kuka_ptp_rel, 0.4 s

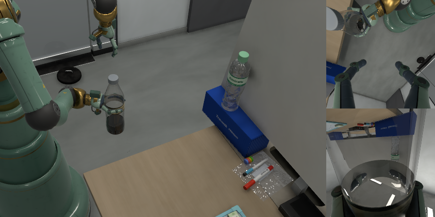R joints 10 42 -70 96 -63 -95 30, 325 -254 149, 83 -56 0, 56 83 0, 33, tips 0 -26 95, 0 18 95. L joints 87 -7 -95 82 -95 85 -156, 323 -144 286, 0 0 -100, -41 91 0, 44, tips 0 28 96, 0 -27 97. Torso joints 492. Camera -15 -1054 1065, 36 58 -73, 89 -46 7

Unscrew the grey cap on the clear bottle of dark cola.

R: PTP_REL {A1 3.24, A2 -8.59, A3 -3.56, A4 -3.39, A5 -4.29, A6 2.77, A7 -4.71}
R: GRIP(18.6)
L: PTP_REL {A1 0.00, A2 -0.10, A3 -0.01, A4 -0.10, A5 0.00, A6 0.01, A7 0.00}
L: GRIP(44.2)
